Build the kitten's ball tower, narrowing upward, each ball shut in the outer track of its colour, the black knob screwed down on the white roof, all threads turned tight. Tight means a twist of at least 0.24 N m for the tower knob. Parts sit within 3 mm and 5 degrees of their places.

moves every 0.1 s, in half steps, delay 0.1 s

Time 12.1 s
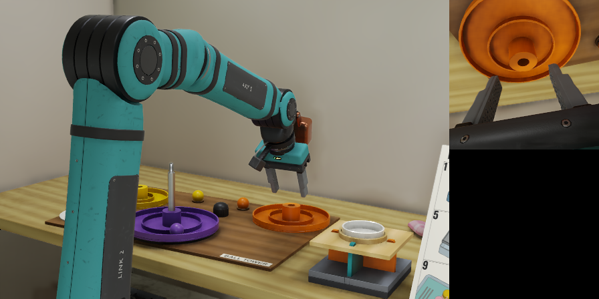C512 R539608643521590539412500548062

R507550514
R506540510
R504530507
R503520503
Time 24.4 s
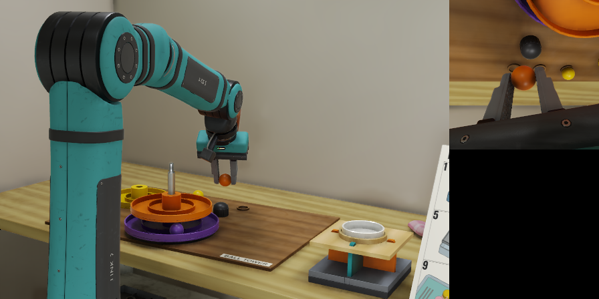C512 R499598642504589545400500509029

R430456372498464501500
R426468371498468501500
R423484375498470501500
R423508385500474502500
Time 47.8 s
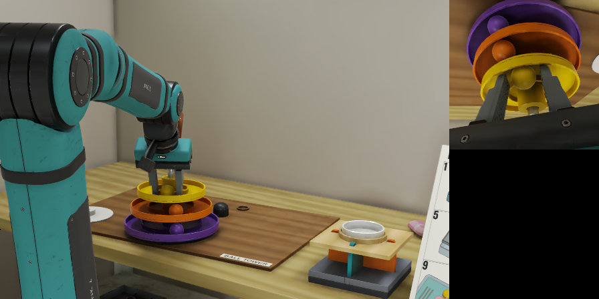C512 R471599613503590544400500507041

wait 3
R495480497
R488462499
R468446507500496500500
R443442521500492500500
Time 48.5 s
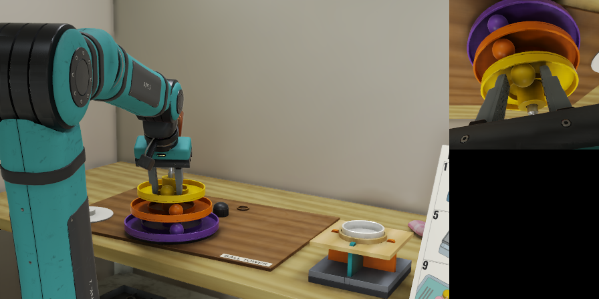C512 R470596613503590544400500507041

R417454540500488500500
R394470557500486500522
R380490570500484500500
R375506577500480500500
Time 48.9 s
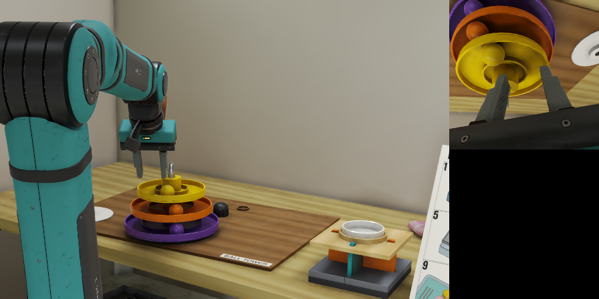C512 R458589619501590544400500501058

R374518579502478500500
R376530579502478500500
R378538580501480502500
R384546581500482502500
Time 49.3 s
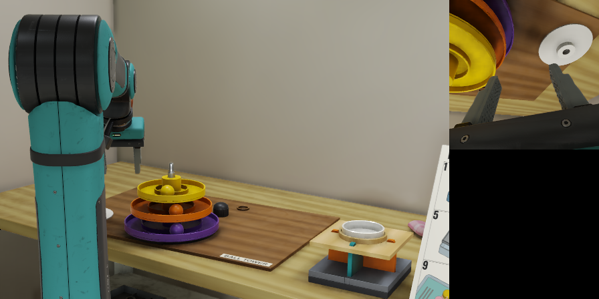C512 R439592631497590544400501491063

R396554576500484502500
R412558569500486500500
R436558553
R460550538502494500500
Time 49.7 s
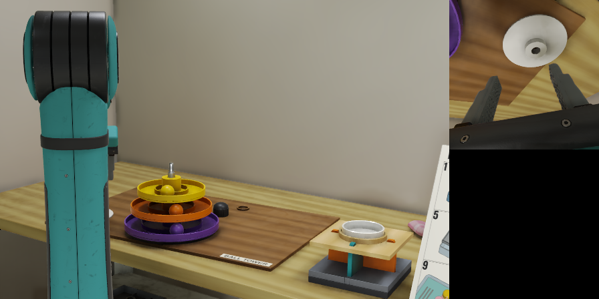C512 R423600643493590543402501482063

R479532520
R492516508
hold
hold
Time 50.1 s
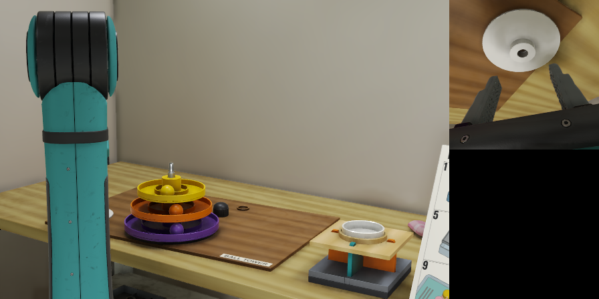C512 R420606647492590543402501480063

hold
hold
R500512502
R499528506
R497546512
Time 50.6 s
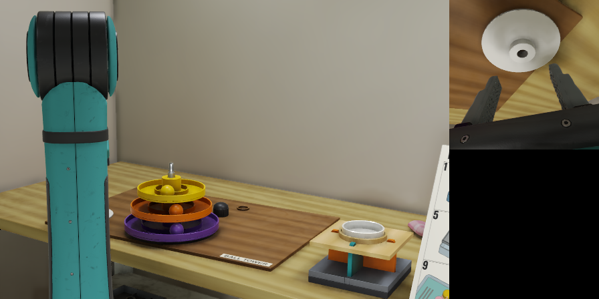C512 R420607647492590543402501480063

R496558516
R496558516
R496552516
R497540512
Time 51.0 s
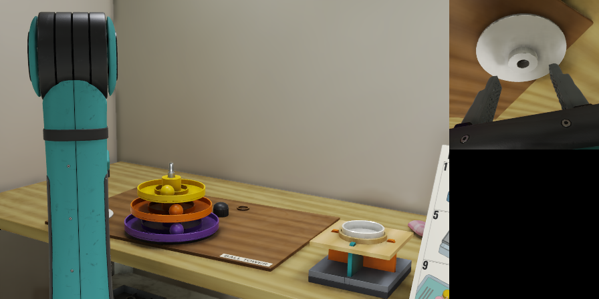C512 R419615650492590543402501480063

R498532508
R497518503
hold
hold
